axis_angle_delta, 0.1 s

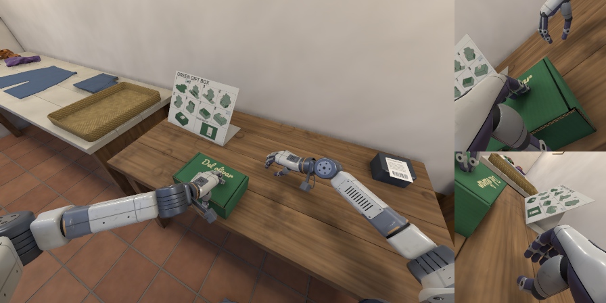R 577 -258 62, 33 26 -91, 67 62 42, 31, tips 15 24 125, 21 69 126, 4 70 126, -12 70 122, -27 72 109. L 479 -6 85, 20 -16 -97, -75 61 -25, 96, tips 15 9 124, 21 -103 125, 4 -106 125, -13 -105 122, -27 -101 104. Base. Head -7 45. Camera 131 -10 640, 70 -9 -70, -12 -99 0

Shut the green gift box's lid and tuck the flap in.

right position: -1.3 -4.9 0.2; rotation: -0.16 -0.17 -0.97 10.8; gripper: 3.1; thumb: 0.0 0.0 0.0; index: 0.1 0.1 0.0; middle: 0.0 0.0 0.0; ring: 0.0 0.1 0.0; little: 0.0 0.1 0.0
left position: 0.0 0.0 -0.2; rotation: 0.37 -0.93 -0.09 0.3; thumb: 0.0 0.1 0.0; index: 0.1 0.1 0.0; middle: 0.0 0.0 0.0; ring: 0.0 0.0 0.0; little: 0.0 -0.2 0.0
base: 0.0 0.0 0.0
